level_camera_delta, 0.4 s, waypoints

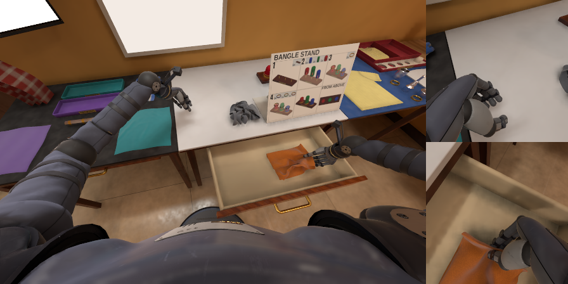R 475 643 317, -55 82 15, 83 53 18, 0, tips 17 39 125, 21 53 126, 5 53 125, -12 48 120, -28 54 110. L -116 490 508, 52 84 -16, 10 -24 -97, 25, tips 15 -27 124, 21 -67 125, 4 -67 125, -13 -67 121, -27 -70 109. Base. Head -3 58. Camera 1343, 0 85 53, 100 0 0

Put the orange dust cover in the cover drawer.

R500500500500500500528t497487499i499514499m499515500r500520501l501515499 L500500500500500500499t500500500i500500500m500500500r500500500l500500500 B500500500
